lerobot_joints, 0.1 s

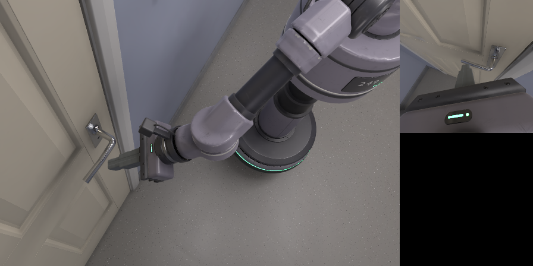R joints 65 61 63 -69 35 -105, 238 -728 1087, -16 -70 -69, -97 23 0, 0. Torso joints 283. Camera 472 -710 1907, -29 20 -93, 29 95 11
{"j1.pos": 65.4, "j2.pos": 61.4, "j3.pos": 63.0, "j4.pos": -69.3, "j5.pos": 35.4, "j6.pos": -104.7, "grip.pos": 0, "t1.pos": 282.7}

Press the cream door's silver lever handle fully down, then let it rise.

{"j1.pos": 66.1, "j2.pos": 65.3, "j3.pos": 58.6, "j4.pos": -76.8, "j5.pos": 34.6, "j6.pos": -98.2, "grip.pos": 0, "t1.pos": 282.7}
